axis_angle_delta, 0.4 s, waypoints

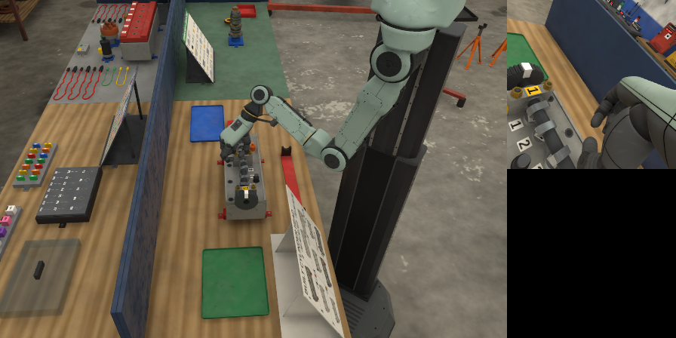R 187 -461 216, 1 0 -100, 92 -38 1, 8, tips 22 37 129, 24 76 131, 8 52 89, -13 48 80. Base. Camera 1145 248 1247, -62 -41 -67, -56 83 2

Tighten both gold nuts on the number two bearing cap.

position: -5.5 -4.2 -1.6; rotation: -0.05 0.32 0.94 2.0; gripper: 0.8; index: 0.0 0.1 0.0; middle: 0.0 0.0 0.0; ring: 0.0 0.0 0.0
base: 0.0 0.0 0.0
